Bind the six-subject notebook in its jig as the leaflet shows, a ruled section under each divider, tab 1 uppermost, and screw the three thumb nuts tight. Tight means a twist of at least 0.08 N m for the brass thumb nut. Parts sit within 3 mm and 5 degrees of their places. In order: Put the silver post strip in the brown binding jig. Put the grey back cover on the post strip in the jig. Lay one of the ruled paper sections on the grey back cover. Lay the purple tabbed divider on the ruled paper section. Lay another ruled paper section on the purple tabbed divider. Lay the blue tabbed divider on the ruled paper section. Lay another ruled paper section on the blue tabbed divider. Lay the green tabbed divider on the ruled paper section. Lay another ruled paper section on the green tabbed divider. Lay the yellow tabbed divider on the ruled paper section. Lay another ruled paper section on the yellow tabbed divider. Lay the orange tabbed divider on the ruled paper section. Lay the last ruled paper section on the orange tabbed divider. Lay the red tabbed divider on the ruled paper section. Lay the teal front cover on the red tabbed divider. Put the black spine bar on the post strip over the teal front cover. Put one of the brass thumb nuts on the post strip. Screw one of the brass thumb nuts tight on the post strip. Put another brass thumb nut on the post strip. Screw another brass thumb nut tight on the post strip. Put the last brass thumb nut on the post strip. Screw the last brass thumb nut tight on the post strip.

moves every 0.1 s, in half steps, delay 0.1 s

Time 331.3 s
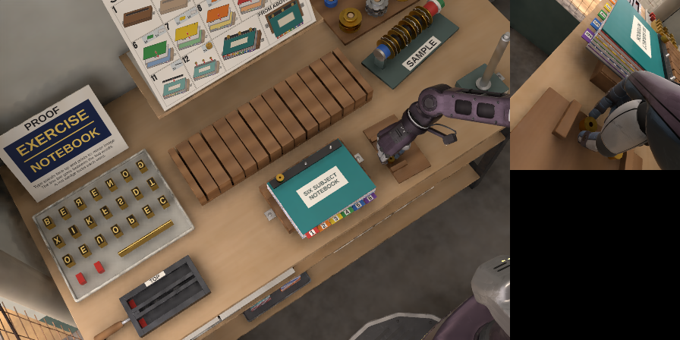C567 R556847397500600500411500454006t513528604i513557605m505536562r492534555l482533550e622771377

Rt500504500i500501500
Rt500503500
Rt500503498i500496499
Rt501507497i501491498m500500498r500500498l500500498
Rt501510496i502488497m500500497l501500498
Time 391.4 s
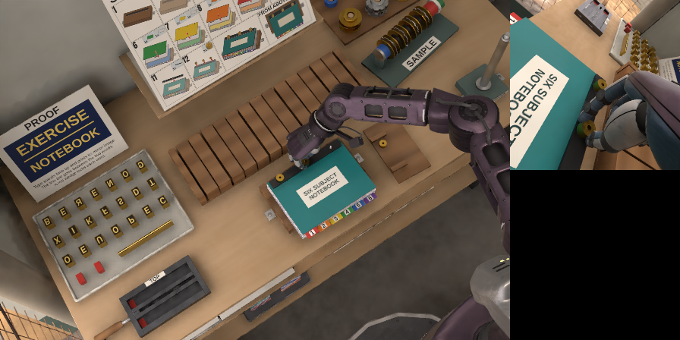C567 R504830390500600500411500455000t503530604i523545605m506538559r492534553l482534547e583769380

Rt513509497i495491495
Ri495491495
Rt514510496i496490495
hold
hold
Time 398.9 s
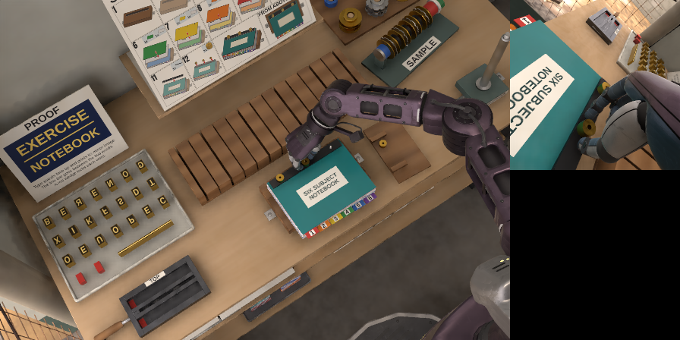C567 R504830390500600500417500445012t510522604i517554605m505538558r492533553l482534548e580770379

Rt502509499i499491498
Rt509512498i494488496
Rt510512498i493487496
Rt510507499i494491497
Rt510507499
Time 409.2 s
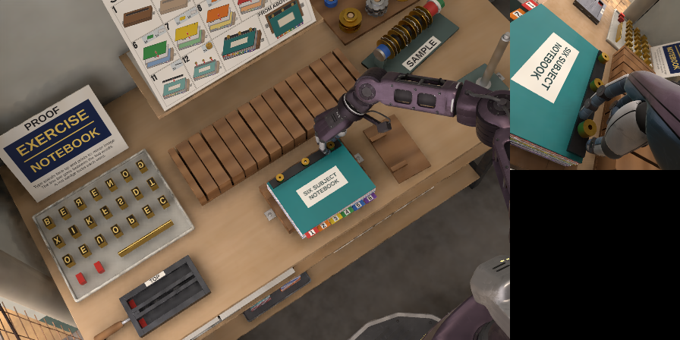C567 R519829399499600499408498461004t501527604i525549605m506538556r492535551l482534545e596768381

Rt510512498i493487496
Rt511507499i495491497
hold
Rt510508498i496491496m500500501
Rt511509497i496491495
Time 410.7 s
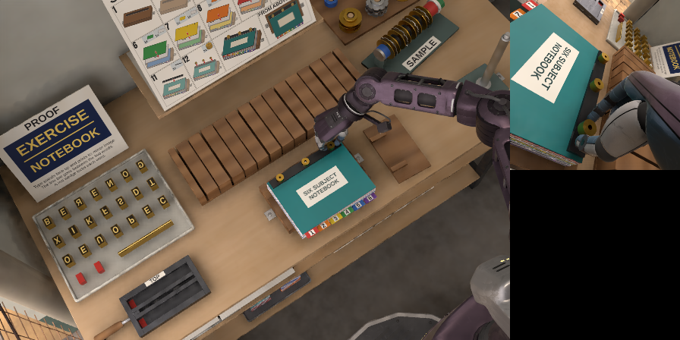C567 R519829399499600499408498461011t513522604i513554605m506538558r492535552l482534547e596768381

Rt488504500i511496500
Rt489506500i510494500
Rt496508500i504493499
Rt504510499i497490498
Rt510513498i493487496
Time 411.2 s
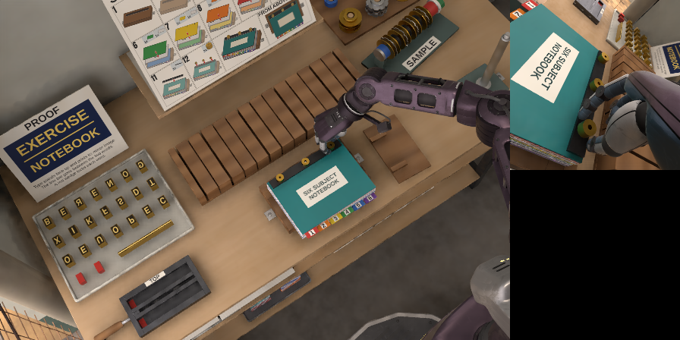C567 R519829399499600499408498461004t500526604i525549605m506538558r492535552l482534547e596768381

Rt512508499i494490497
hold
Rt510507498
Rt510509497i495491495
Rt510509497i495490495
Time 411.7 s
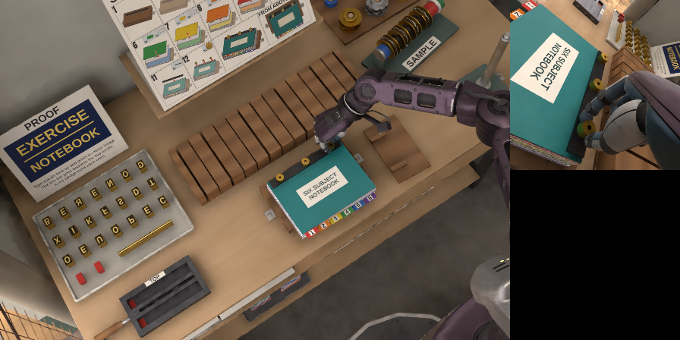C567 R519829399499600499408498461001t505529604i521547606m506538558r492535552l482534547e595768381

Rt511510496
Rt510512496i497489495
Rt510513495
hold
Rt504500500i499501500
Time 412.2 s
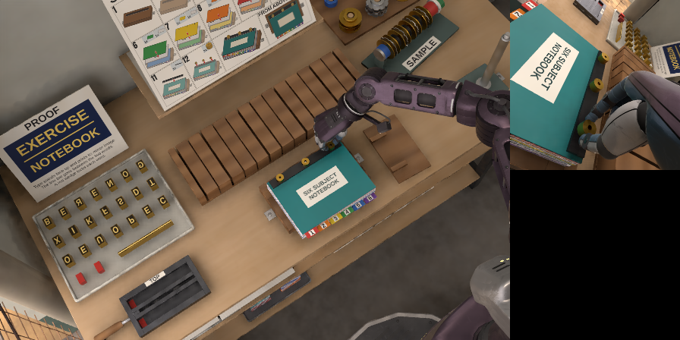C567 R519829399499600499408498461006t511525604i514550605m506538558r492535552l482534547e595768381

Rt502498500i499503500
Rt501496500i499505500
Rt499497499i501503499
Rt493499500i505501500
Rt489502500i510497500
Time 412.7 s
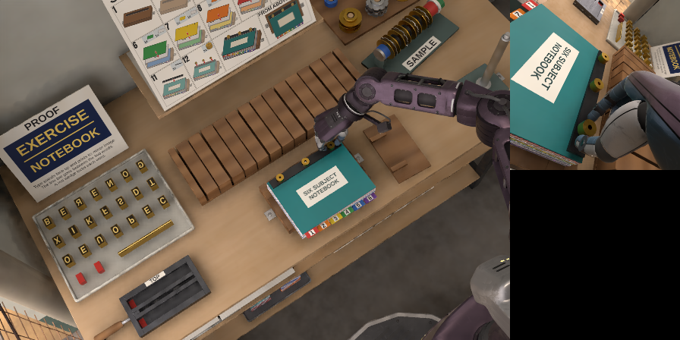C567 R519829399499600499408498461012t513522604i514554605m506538558r492535552l482534547e596768381

Rt488505500i511495500
Rt493507500i506494500
Rt501509499i499492498
Rt508512499i494488497
Rt511512498i494487496
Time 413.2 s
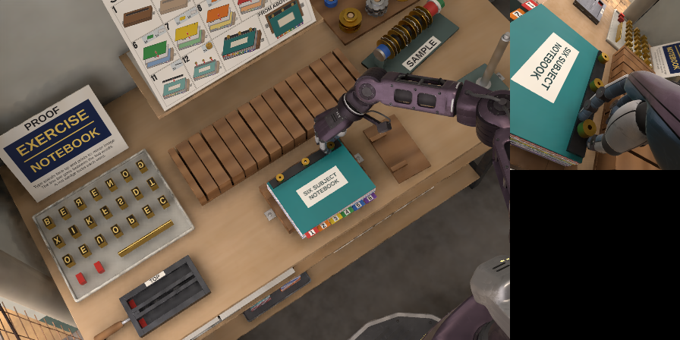C567 R519829399499600499408498461000t502529604i523547605m506538558r492535552l482534547e596768381

Rt511507499i496491497
Ri496491496
Rt510508497i495491495
Rt510509497i495490495
Rt510510496
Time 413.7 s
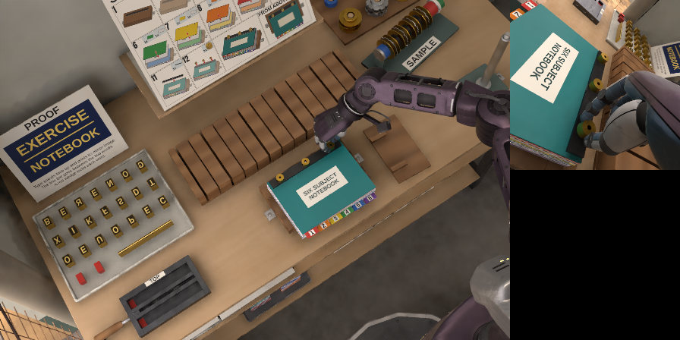C567 R519829399499600499408498461002t505528604i520547605m506538558r492535552l482534547e595768381

Rt510511496i496489495
Rt510512496
Rt510513496
hold
Rt503499500i499502500
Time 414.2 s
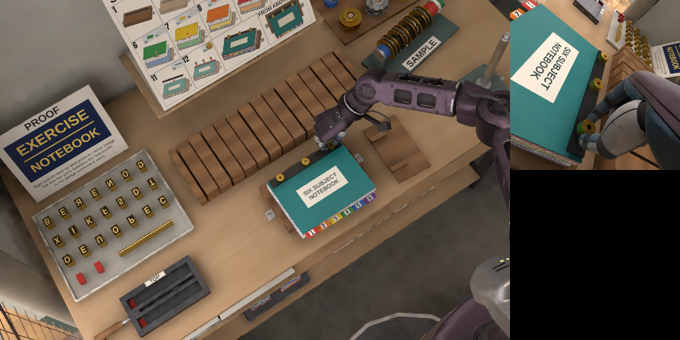C567 R519829399499600499408498461006t511525604i513550605m506538558r492535552l482534547e595768381

Rt501496500i499505500
Rt500496500
Rt496497500i504502500
Rt491501500i509499500
Rt488504500i512496500
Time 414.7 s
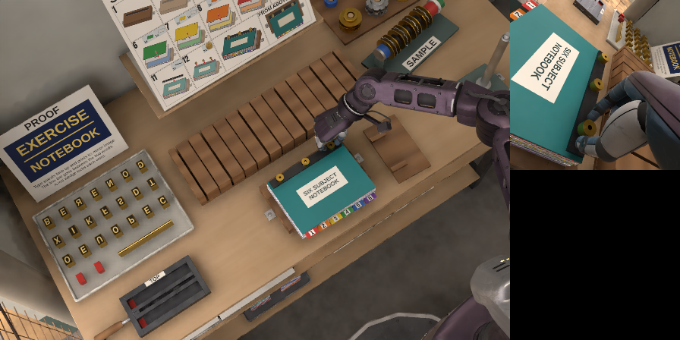C567 R519829399499600499408498461012t511521604i515554605m506538558r492535552l482534547e596768381

Rt491507499i509494499
Rt498508499i502492499
Rt506511499i496489498
Rt510512498i493487496
Rt511508499i494490496
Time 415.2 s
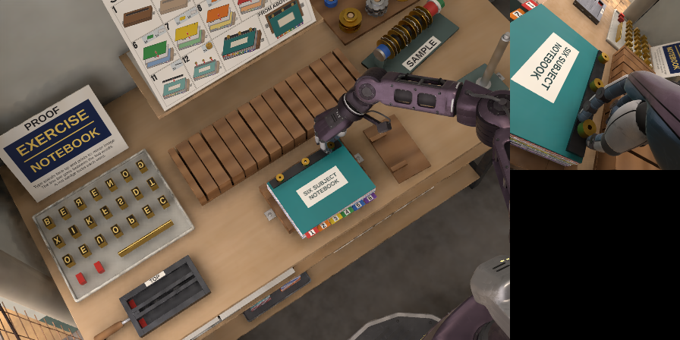C567 R519829399499600499408498461000t503530604i524546605m506538558r492535552l482534547e596768381

Ri495491496
Ri495491496
Rt510509497
Rt510510496i495490495
Rt510511496
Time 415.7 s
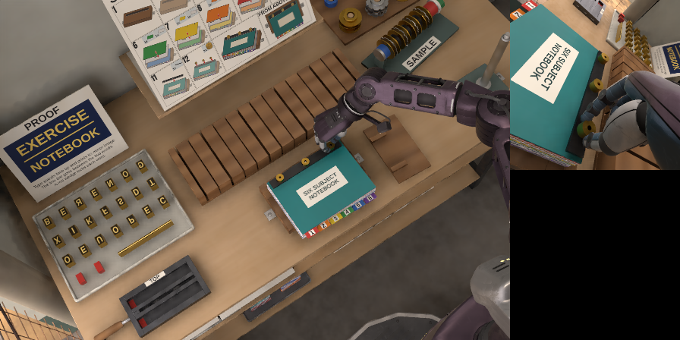C567 R519829399499600499408498461003t506527605i520548606m506538558r492535552l482534547e595768381

hold
Rt508513495i499488495
Rt507514495
Rt503499500i498501500
Rt502496500i498504500
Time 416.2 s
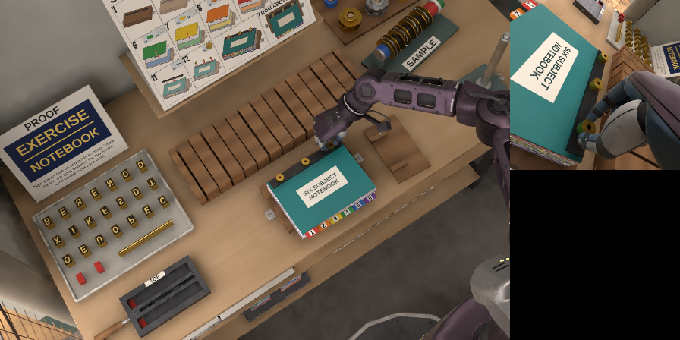C567 R519829399499600499408498461005t513526604i515550605m506538558r492535552l482534547e595768381

Rt501495500i498505500
Rt498497499i501503499
Rt492500500i506500500
Rt488504500i511497500
Rt489506500i511495500
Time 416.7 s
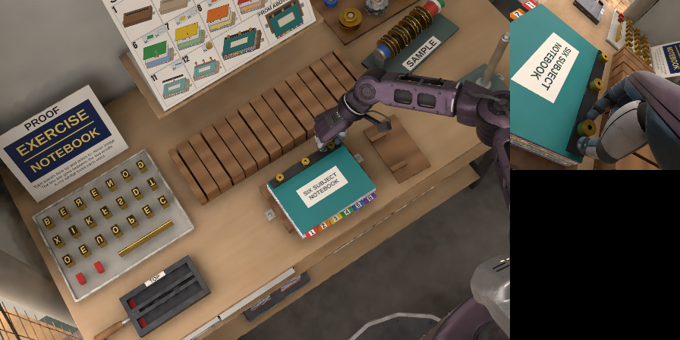C567 R519829399499600499408498461012t509522604i517554605m506538558r492535552l482534547e596768381

Rt495507499i506493499
Rt502509499i498491498
Rt509512498i494487496
Rt509512498i493488496
Rt510507499i495491497
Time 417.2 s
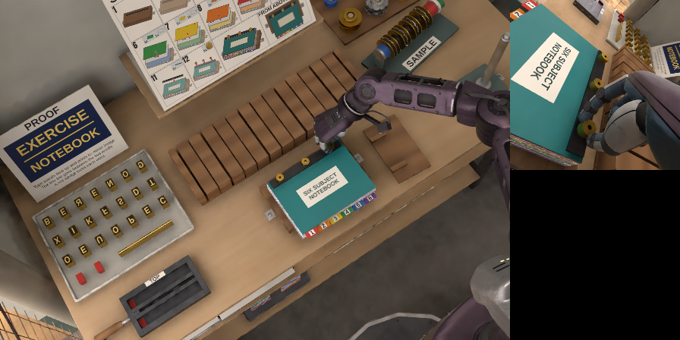C567 R519829399499600499408498461000t503530604i523545604m506538558r492535552l482534547e596768381

Rt510507499
Rt511508498i496491496
R499500498t511509497
Ri495490495
Rt511511496
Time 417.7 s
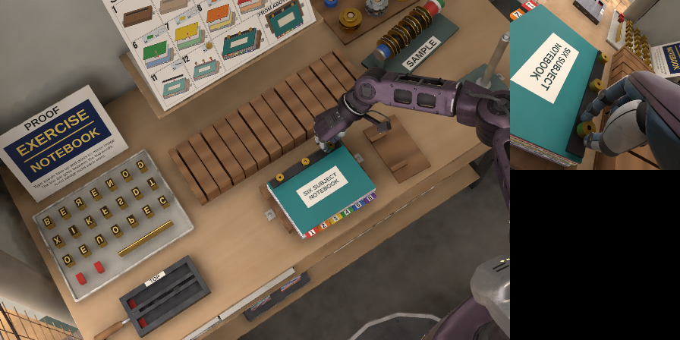C567 R519829399499600499408498461002t506528604i520547605m506538558r492535552l482534547e595768381

hold
Ri499488495
Rt507514495
Rt503498500i498503500
Rt502495500i498505500
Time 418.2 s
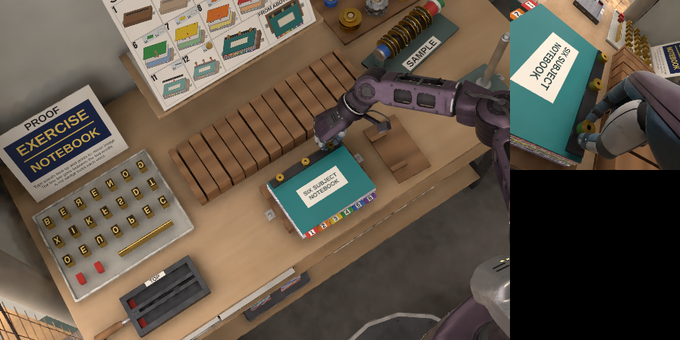C567 R519829399499600499408498461006t512525604i514549605m506538558r492535552l482534547e595768381

Rt500496500
Rt494498500i504502500
Rt489502500i509499500
Rt488505500i512495500
Rt492507499i508494499
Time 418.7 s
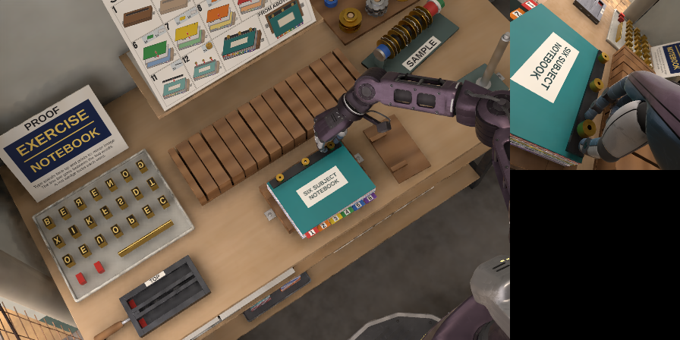C567 R519829399499600499408498461011t506522605i519553605m506538558r492535552l482534547e595768381

Rt499509499i501492498
Rt507511499i495489497
Rt510512498i493487496
Rt511507499i495491497
hold
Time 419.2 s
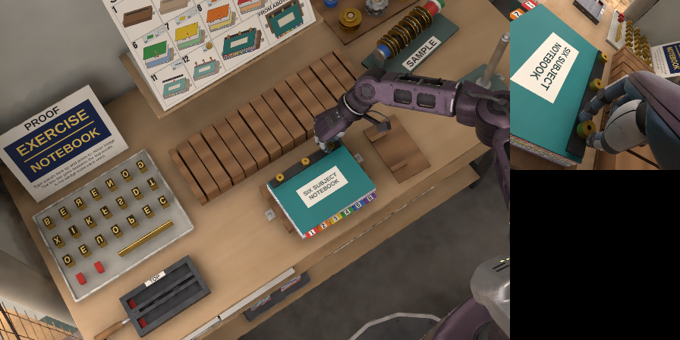C567 R519829399499600499408498461000t503530604i522546605m506538558r492535552l482534547e595768381

Rt511508498i496491496
Rt511509497
Ri496490495
Rt511511496i496489495
Ri496489495
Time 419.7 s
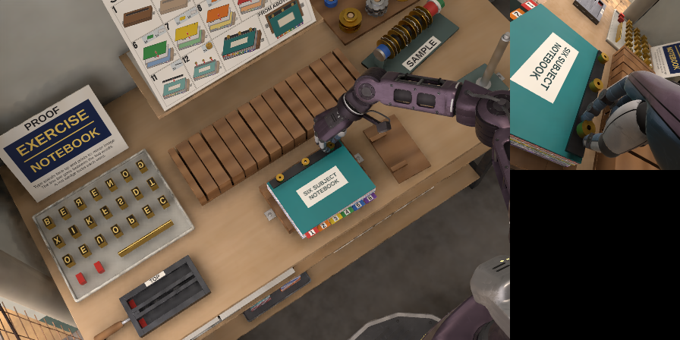C567 R518829399499600499408498461003t506527604i519548605m506538558r492535552l482534547e595768381

Rt510513495
hold
Rt504499500i498502500
Rt503496500i499505500
Ri499505500
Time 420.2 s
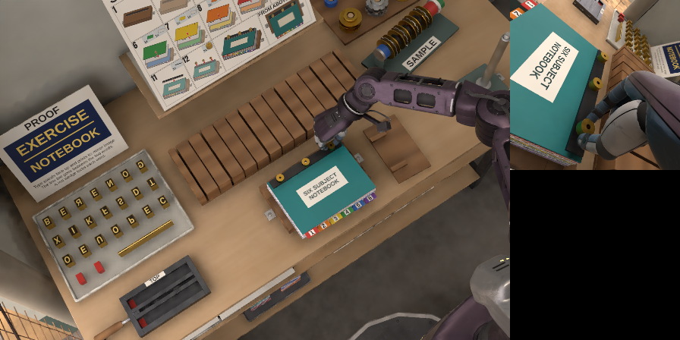C567 R519829399499600499408498461007t512524604i513551605m506538558r492535552l482534547e595768381

Rt497498500i502503500
Rt491500500i507500500
Rt488504500i511496500
Rt489506500i510494500
Rt496508499i504493499
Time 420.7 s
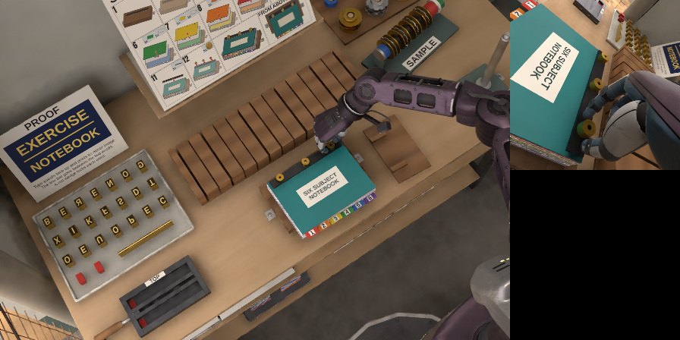C567 R519829399499600499408498461009t504523604i522552605m506538558r492535552l482534547e595768381

Rt504510499i497490498
Rt510512498i493487496
Rt511508499i494490496
Rt511507499
Rt511507498
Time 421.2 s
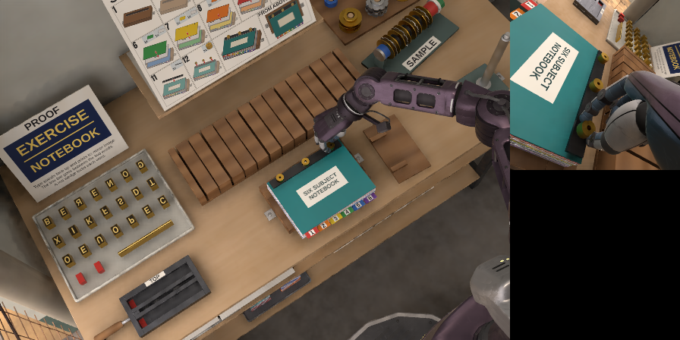C567 R518829399499600499408498461000t503530604i521547605m506538558r492535552l482534547e595768381

hold
Rt511509497i496490495
Rt511510497
Rt511511496i496489495
Ri497488495
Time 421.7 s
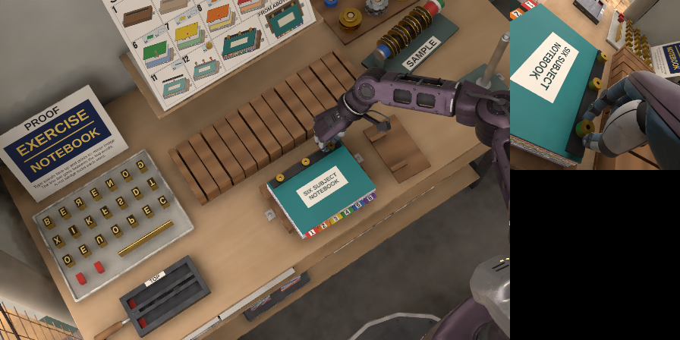C567 R518829399499600499408498461003t508528604i518549605m506538558r492535552l482534547e595768381

hold
Rt504499500i498501500
Rt503496500i499504500
Rt502495500i499505500
Rt500496500i501504500
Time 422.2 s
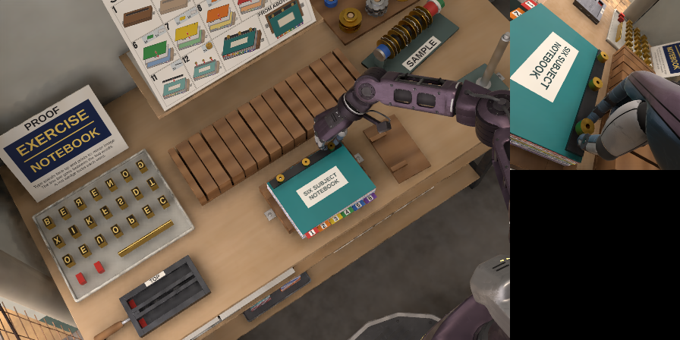C567 R519829399499600499408498461009t512523604i513552605m506538558r492535552l482534547e595768381

Rt494499500i506501500
Rt489503500i510498500
Rt488506500i511495500
Rt493507500i506494500
Rt502509499i500491498
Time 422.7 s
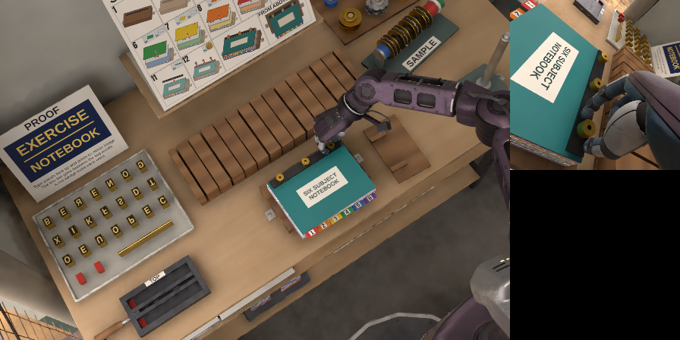C567 R519829399499600499408498461009t503524604i522552605m506538558r492535552l482534547e595768381

Rt508512498i494488496
Rt510512497i493487495
Rt511507499i495490497
Ri496491497
Rt511507498i496491496
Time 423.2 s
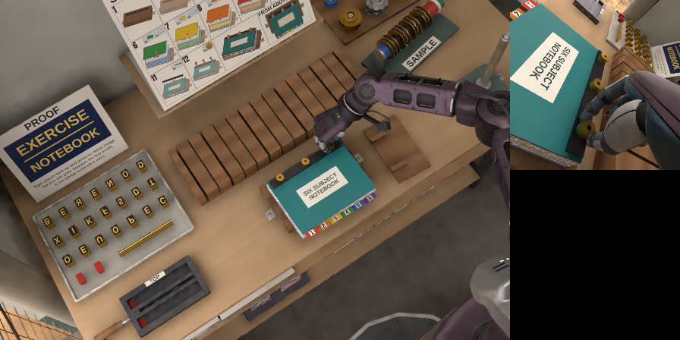C567 R518829399499600499408498461000t503530604i521547605m506538558r492535552l482534547e595768381

Ri495490495
Rt511510497
Rt511511496i497489495
Ri498488495
hold
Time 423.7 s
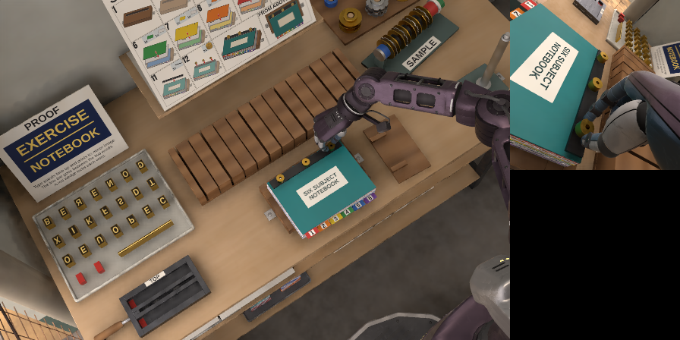C567 R518829399499600499408498461004t509527604i517549605m506538558r492535552l482534547e595768381

Rt507513495
Rt503498500i498502500
Rt503495500i498505500
Rt502495500i499505500
Rt497497500i503503500
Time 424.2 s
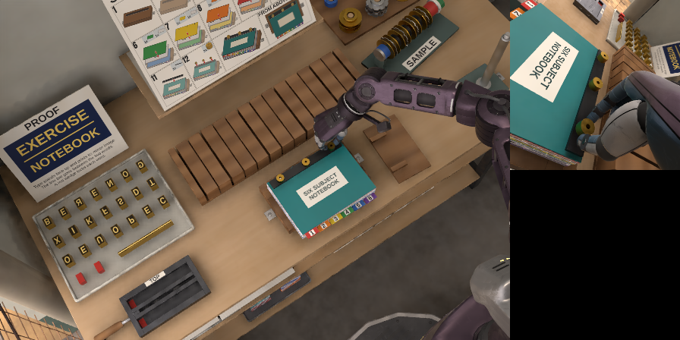C567 R519829399499600499408498461008t512524604i513551605m506538558r492535552l482534547e595768381

Rt491501500i509500500
Rt488505500i511496500
Rt491507500i509494500
Rt497508499i502492499
Rt505511499i496489497
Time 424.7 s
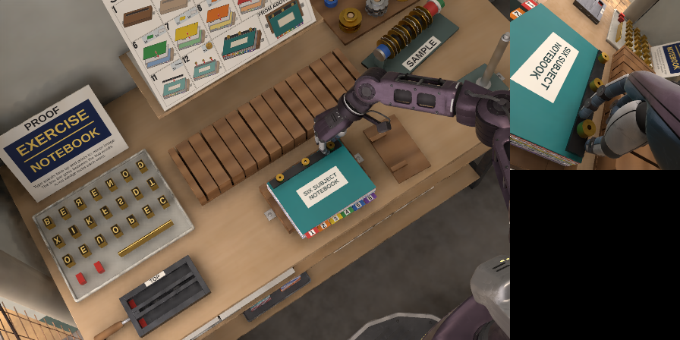C567 R519829399499600499408498461005t501526604i525550605m506538558r492535552l482534547e595768381

Rt510512498i493487496
Rt511507499i494490497
Rt511507499
Rt511507498
Ri496490495
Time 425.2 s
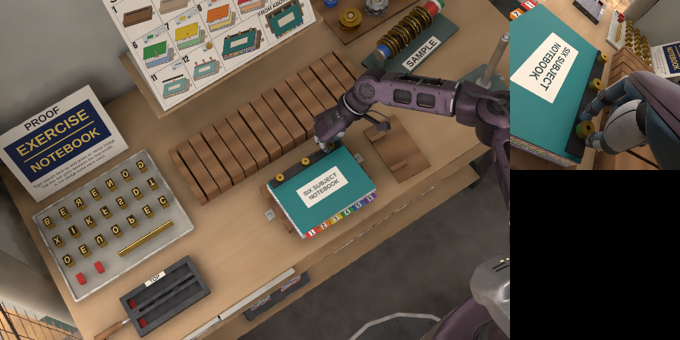C567 R518829399499600499408498461000t504530604i521547606m506538558r492535552l482534547e595768381

Rt511509497
Rt511510496i496489494
hold
Rt509512496i497488495
Rt508513496
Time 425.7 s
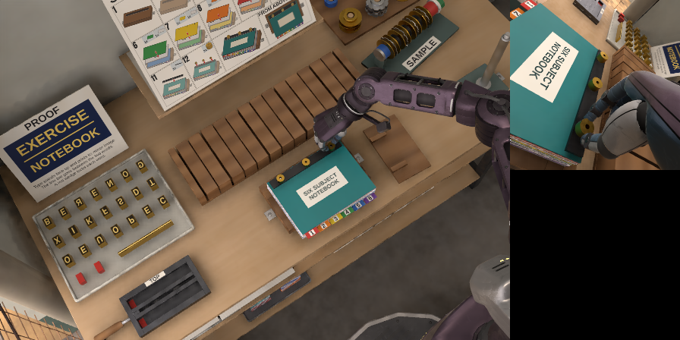C567 R518829399499600499408498461004t509527604i516549605m506538558r492535552l482534547e595768381

Rt504499500i498501500
Rt503496500i500504500
Rt502495500i499505500
Rt499496500i502504500
Rt493499500i506501500
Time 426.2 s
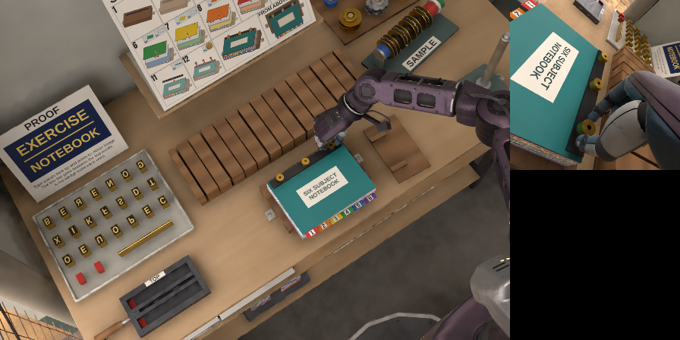C567 R519829399499600499408498461011t513522604i513553605m506538558r492535552l482534547e595768381

Rt489503500i511497500
Rt488506500i510494500
Rt494508499i505493499
Rt502510499i498491498
Rt509512498i494488496
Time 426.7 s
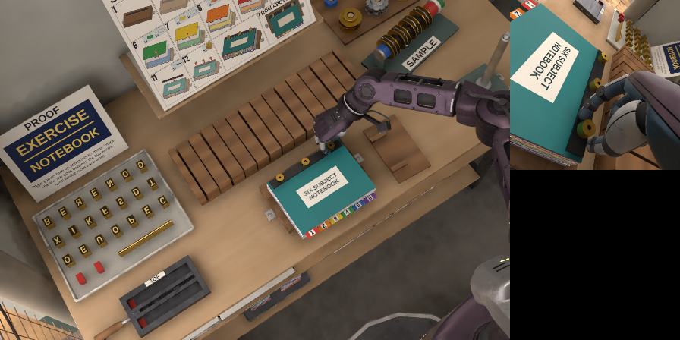C567 R519829399499600499408498461005t500526604i525549605m506538558r492535552l482534547e595768381

Rt511511498i494488496
Rt511507499i495491497
hold
Rt511507498i496490496
Ri496490495
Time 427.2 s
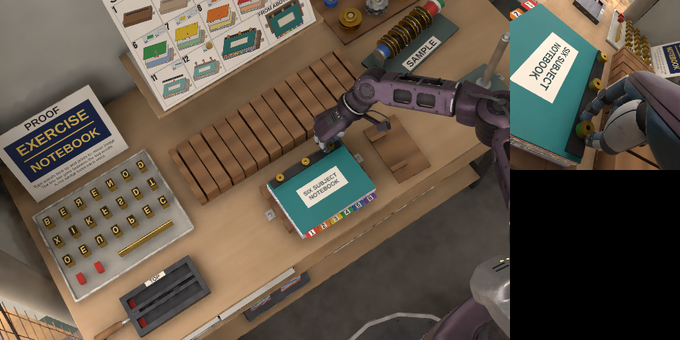C567 R518829399499600499408498461001t505529604i521548606m506538558r492535552l482534547e595768381

Rt511510497i496489495
Rt511511496i496489495
Ri497488495
hold
hold
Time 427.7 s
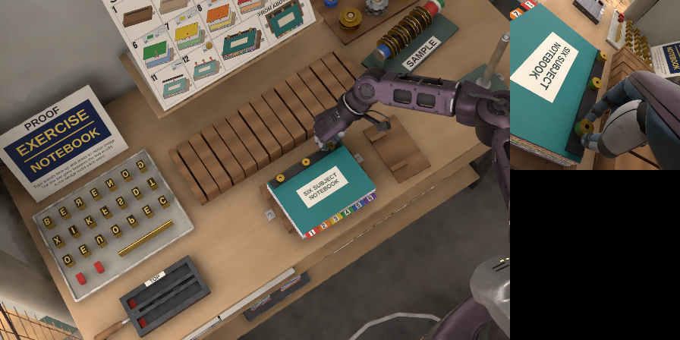C567 R518829399499600499408498461004t509527604i515549605m506538558r492535552l482534547e595768381

Rt504497500i499503500
Rt503494500i499506500
Rt501495500
Rt496498500i504503500
Rt490502500i509498500
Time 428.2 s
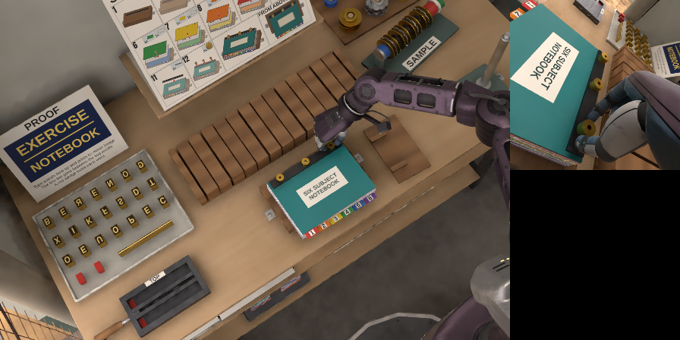C567 R519829399499600499408498461012t513522604i513554605m506538558r492535552l482534547e595768381

Rt488505500i511495500
Rt492507500i508494500
Rt499508499i501492499
Rt507511498i495489497
Rt510512497i493487495
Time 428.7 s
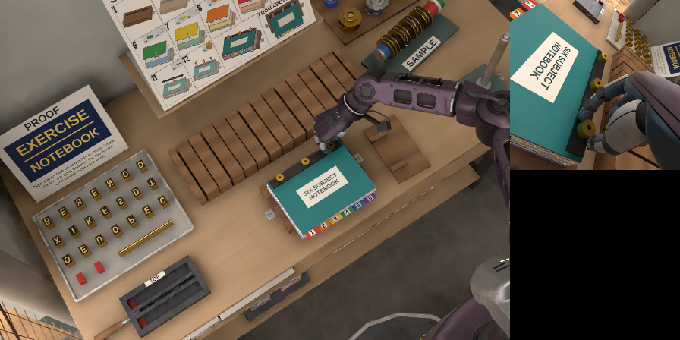C567 R519829399499600499408498461001t502529604i524547605m506538558r492535552l482534547e595768381

Rt511507499i495490496
Ri496491496
Rt511507498i496491496
Ri495490495
Rt511509497
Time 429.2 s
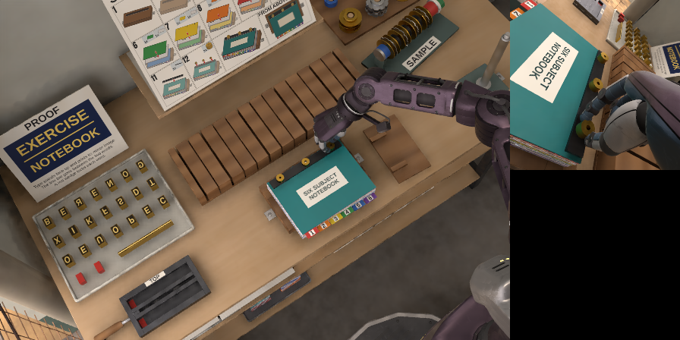C567 R518829399499600499408498461001t505529604i521547605m506538558r492535552l482534547e595768381

Rt510510496i496489495
Rt510512496
hold
Rt508513496
Rt503498500i498502500
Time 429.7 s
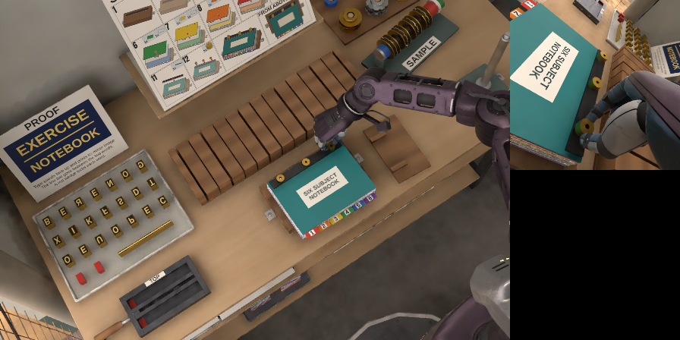C567 R518829399499600499408498461004t510527604i515549605m506538558r492535552l482534547e595768381

Rt503495500i498505500
Rt502495500i498505500
Rt498497500i502503500
Rt492500500i507500500
Rt488504500i511496500
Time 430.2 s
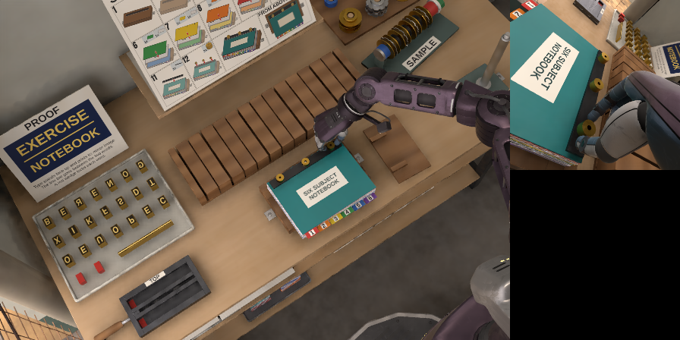C567 R519829399499600499408498461012t511521604i514554605m506538558r492535552l482534547e595768381

Rt489506500i510495500
Rt496508499i504493499
Rt505510499i498490498
Rt510512498i493487496
Rt512508499
